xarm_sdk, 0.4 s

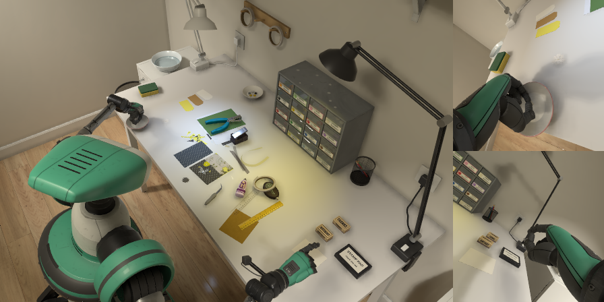R 546 -350 151, 67 -1 -75, 75 1 67, 0, tips 32 78 94, 29 110 122, 5 40 64, -10 37 59, -22 37 54. L 446 709 14, -2 1 -100, -82 -57 1, 0, tips 18 -39 106, 19 -51 107, 7 -44 67, -10 -41 60, -21 -40 54. Camera -10 -714 1280, 39 58 -72, 83 -56 0
right.set_servo_cartesian([546.1, -350.4, 151.2, 138.3, 0.7, 90.2])
right.set_gripper_position(0)
right.move_thumb(32.5, 77.8, 93.9)
right.move_index(28.9, 109.9, 121.5)
right.move_middle(5.2, 40.0, 63.9)
right.move_ring(-9.9, 37.4, 58.9)
right.move_little(-22.1, 37.5, 54.4)
left.set_servo_cartesian([446.3, 709.4, 14.1, 179.2, 1.1, -55.1])
left.set_gripper_position(0)
left.move_thumb(17.9, -38.7, 106.1)
left.move_index(19.4, -50.9, 107.4)
left.move_middle(6.7, -43.9, 67.5)
left.move_ring(-9.8, -41.4, 60.4)
left.move_little(-21.2, -39.9, 54.4)

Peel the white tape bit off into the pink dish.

right.set_servo_cartesian([546.0, -350.4, 151.2, 138.2, 0.7, 90.2])
right.move_index(28.8, 109.9, 121.6)
right.move_middle(5.2, 40.1, 63.8)
right.move_ring(-9.9, 36.9, 59.5)
right.move_little(-21.8, 37.2, 54.3)
left.set_servo_cartesian([446.5, 709.1, 3.9, 179.2, 4.6, -55.1])
left.move_thumb(18.1, -40.3, 104.6)
left.move_index(20.2, -49.3, 106.5)
left.move_middle(6.7, -44.0, 67.1)
left.move_ring(-10.0, -41.6, 59.8)
left.move_little(-20.7, -39.8, 54.3)
